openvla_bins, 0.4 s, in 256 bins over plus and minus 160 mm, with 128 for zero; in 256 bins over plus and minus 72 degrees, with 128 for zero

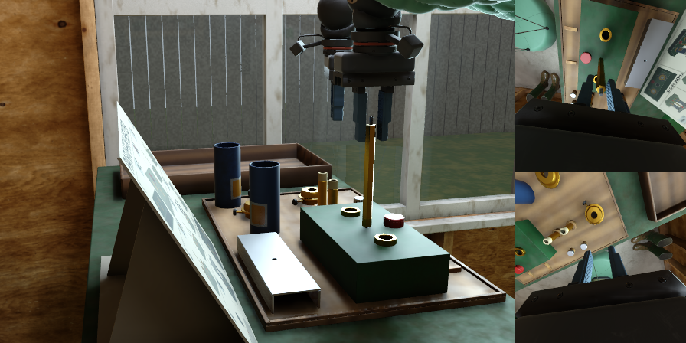R 165 -121 1240, 0 97 25, 2 -25 97, 29. L 174 -59 908, 1 97 25, -98 6 -17, 24. Camera 388, -1 -97 -24

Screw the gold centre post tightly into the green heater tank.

128 128 128 128 128 128 68 128 128 128 127 46 107 56
